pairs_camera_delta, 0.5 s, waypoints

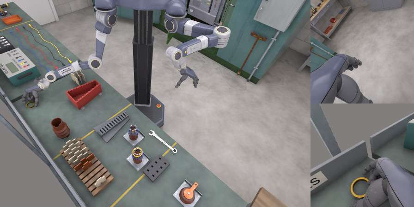R -842 -1 1259, -19 98 8, -98 -20 7, 45, tips 15 5 125, 15 88 125, 6 44 74, -10 40 66, -22 39 60. L 186 -106 1123, -11 70 71, -98 6 -21, 96, tips 15 12 123, 21 -106 124, 4 -106 125, -13 -107 122, -28 -104 102. Base. Camera 1051, 6 -62 -78

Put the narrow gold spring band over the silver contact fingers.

R: position x=+0 y=+3 z=+4 rotation rx=+0.1 ry=+0.0 rz=+0.0 grip=-5 thumb thumb_x=+0 thumb_y=+3 thumb_z=+0 index index_x=+0 index_y=-6 index_z=+1 middle middle_x=+0 middle_y=+0 middle_z=+0 ring ring_x=+0 ring_y=+0 ring_z=+0 little little_x=+0 little_y=+0 little_z=+0 | L: position x=+1 y=+0 z=+0 rotation rx=+0.1 ry=+0.0 rz=+0.0 | base forward=+0 left=+0 turn_left=+0.0
